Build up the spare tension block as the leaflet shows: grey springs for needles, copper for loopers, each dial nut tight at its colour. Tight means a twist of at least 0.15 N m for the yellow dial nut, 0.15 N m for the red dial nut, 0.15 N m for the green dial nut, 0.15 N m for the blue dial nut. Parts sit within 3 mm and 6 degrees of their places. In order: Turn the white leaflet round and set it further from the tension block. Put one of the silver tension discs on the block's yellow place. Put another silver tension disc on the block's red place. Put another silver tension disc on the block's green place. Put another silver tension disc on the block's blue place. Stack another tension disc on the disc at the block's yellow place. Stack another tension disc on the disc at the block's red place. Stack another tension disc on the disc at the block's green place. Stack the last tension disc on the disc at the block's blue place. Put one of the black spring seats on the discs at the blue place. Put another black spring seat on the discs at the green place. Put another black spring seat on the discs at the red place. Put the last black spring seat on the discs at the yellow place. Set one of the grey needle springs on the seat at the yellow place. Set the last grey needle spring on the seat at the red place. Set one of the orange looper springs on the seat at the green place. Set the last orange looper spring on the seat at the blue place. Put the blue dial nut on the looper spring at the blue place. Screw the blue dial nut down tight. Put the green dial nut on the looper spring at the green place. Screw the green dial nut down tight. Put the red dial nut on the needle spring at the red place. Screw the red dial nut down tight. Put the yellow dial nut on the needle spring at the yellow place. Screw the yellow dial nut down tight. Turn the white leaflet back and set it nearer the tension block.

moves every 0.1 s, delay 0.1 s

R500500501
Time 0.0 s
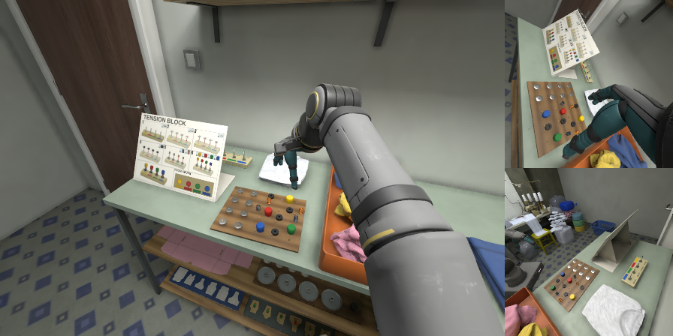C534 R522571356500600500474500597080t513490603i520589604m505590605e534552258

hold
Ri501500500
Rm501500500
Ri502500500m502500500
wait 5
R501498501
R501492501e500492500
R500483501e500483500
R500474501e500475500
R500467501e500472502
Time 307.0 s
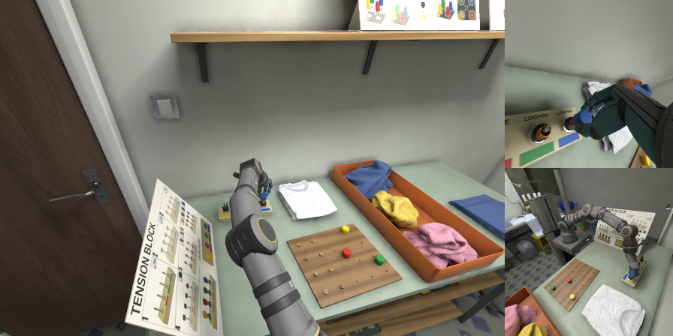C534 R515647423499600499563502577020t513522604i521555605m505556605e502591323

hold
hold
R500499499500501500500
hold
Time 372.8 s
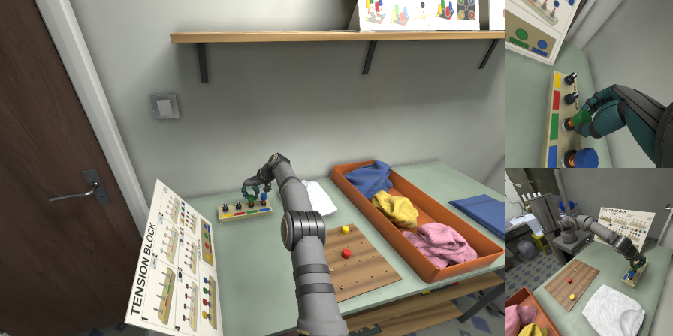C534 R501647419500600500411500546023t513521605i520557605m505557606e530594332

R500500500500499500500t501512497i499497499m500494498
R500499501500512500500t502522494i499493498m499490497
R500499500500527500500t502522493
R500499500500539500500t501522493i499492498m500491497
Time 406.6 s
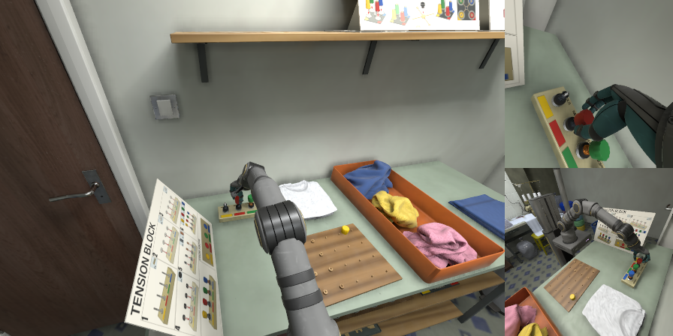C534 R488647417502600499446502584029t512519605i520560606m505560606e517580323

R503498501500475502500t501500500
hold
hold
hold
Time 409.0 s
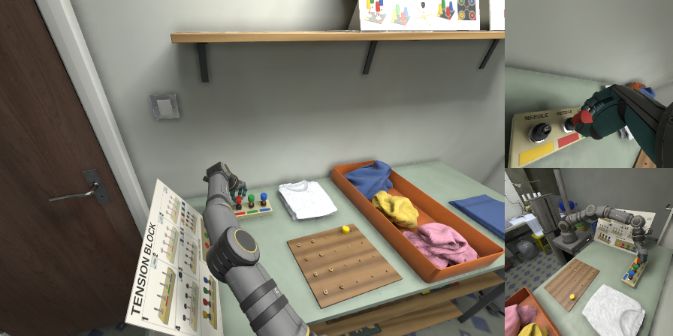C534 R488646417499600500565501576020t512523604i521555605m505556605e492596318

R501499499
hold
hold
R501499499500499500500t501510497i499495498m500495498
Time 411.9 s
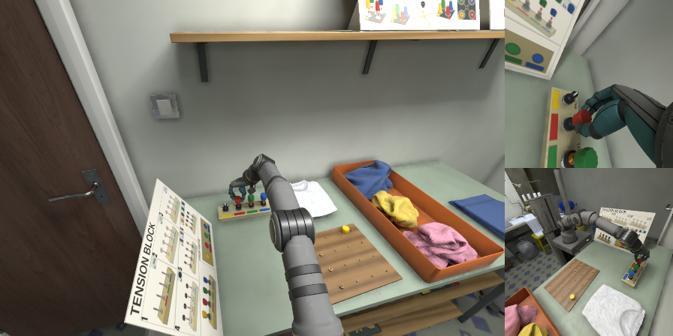C534 R488646417500600500412500547021t513522605i520556605m506556605e523591330

R500499499500556500500
R501500499500562500500m500493497
R501500499501564500500t502518494
R501500500501564500500
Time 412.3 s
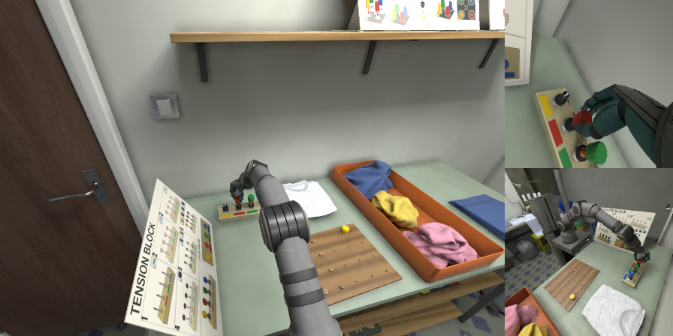C534 R488646417500600499446501584020t512523605i521555605m505556605e515579322

R501499500501564500500
R501499501501564499500t503515495i498491497m500490497
R501498501501565499500
R500498501502564498500
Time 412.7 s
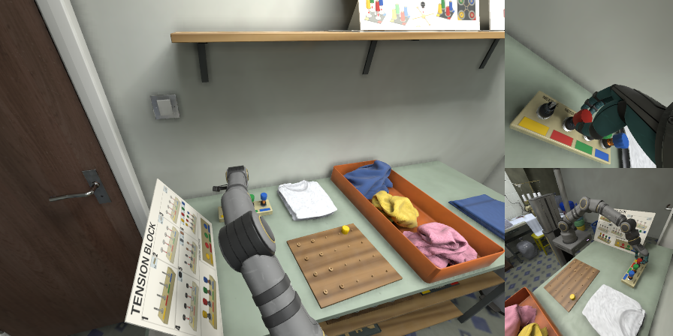C534 R488646417499600498514502599020t513523604i521556606m505557605e497583315

R500498500502550498500
R500499499t501517495m500493497
R501499499501512499500
hold
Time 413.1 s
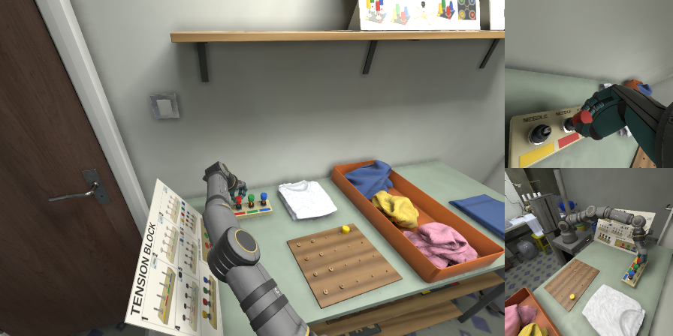C534 R488646417500600500565501576020t513522604i520555605m505555605e492598320

hold
hold
Rt501510498i499495499m500495499
R501499499500495500500t500502500i500499500m500499500
R501498500500479501500t500499500i500501500m500501500
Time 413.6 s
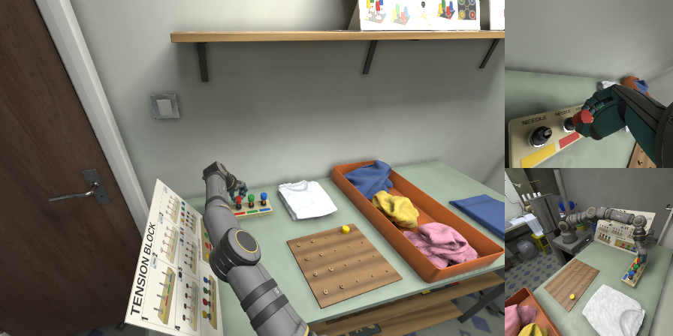C534 R488646417500600500569500572021t512522604i521555605m506556605e493599320

R501499500500460501500t500499500i500501500m500501500e495463479
R501500499500446500500t500499500i500502500m500502500
R501501499500439500500t500498500i500503500m500503500
R501501499500438500500
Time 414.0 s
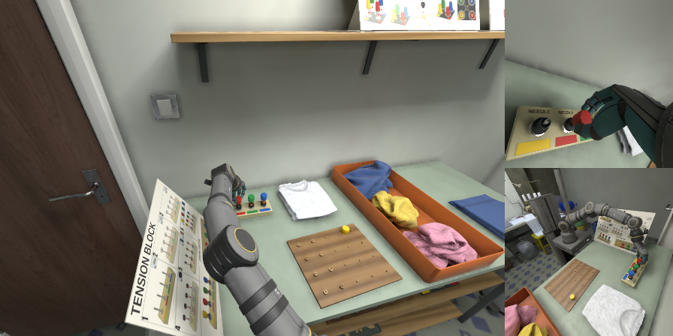C534 R488646417499600499540501592025t513520605i521557605m506558606e492589315

R500499499501437500500
R500497500501437500500
R500495501502436501500
R500495502501436502500
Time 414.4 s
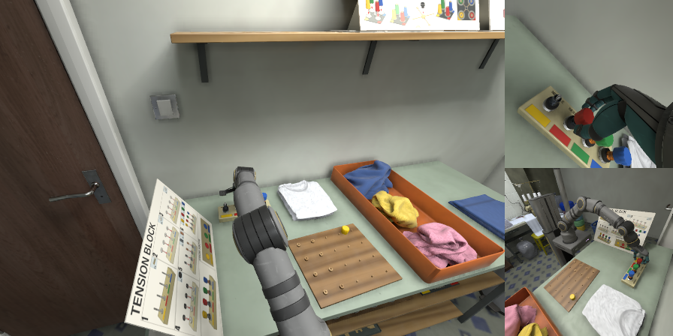C534 R488648416501600498471502596029t513519605i521560605m506560606e508578318

R501496502501439502500
R502496501500456502500
R503498500500476502500i499500500
hold
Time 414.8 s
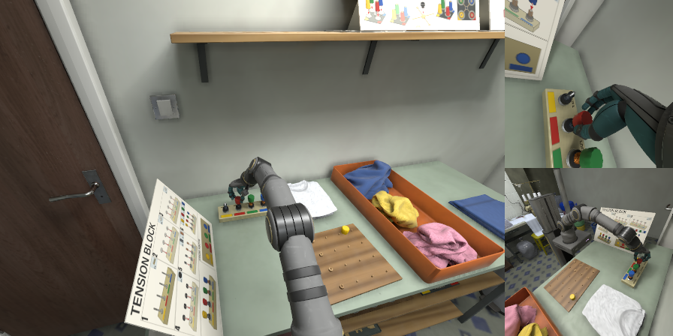C534 R487647417501600500418501557029t513518605i521560605m506561606e521586328

hold
hold
hold
R501499500500499500500t500506500i500495500m500494500
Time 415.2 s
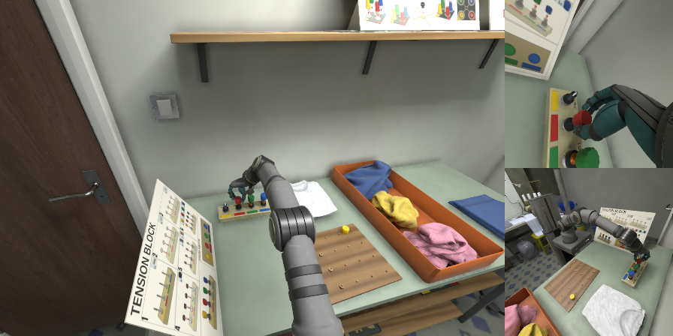C534 R488647417500600500414500551029t513518605i520560605m506561606e523589329

R501499500500498500500
R501500500500497500500t500506500i500494500m500494500
R501500500500497500500t500503499i500498499m499497498
R501500500500497500500t500510497i499496498m499495497
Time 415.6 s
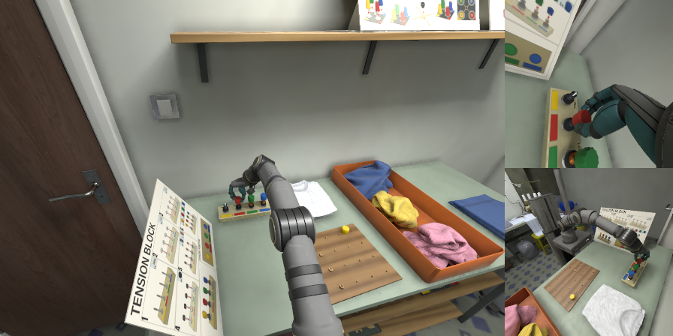C534 R488646417500600500413500549023t513521605i520556606m506557606e523589330

R500500500500501500500t501516495i499493497m499492496
R500500500500519500500t501517495i499492498m500491497
R500499500500541500500t501516495i499492498
R500499500500556500500e467459468
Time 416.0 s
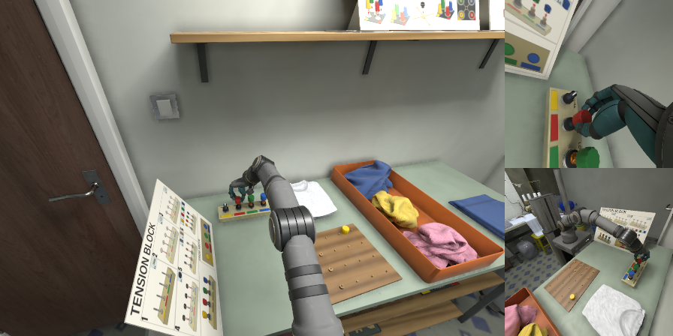C534 R488647417500600500417500556021t513522604i520556605m505556605e523589329

R500500500500563500500
R501500500500564500500
R501500500501564500500
R501499500501563500500
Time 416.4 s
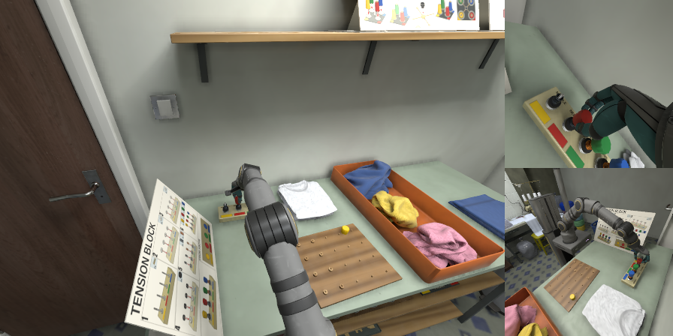C534 R488647417500600498472502596020t512523604i520556605m505557605e510578320

R501499500501564499500
R500498500501565499500
R500498500502564498500
R500499500502547498500
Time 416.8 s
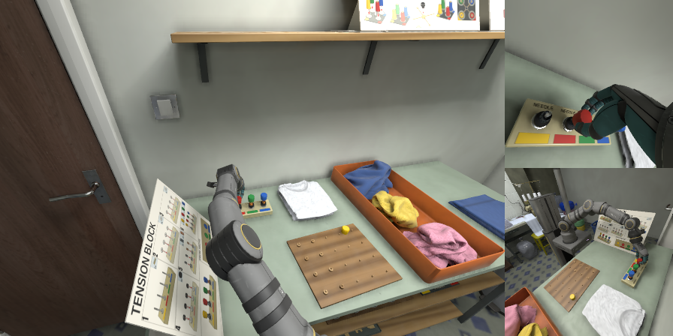C534 R488647417499600498533502594021t513523604i520556605m506556605e493587315

hold
hold
R501499499500503500500
hold
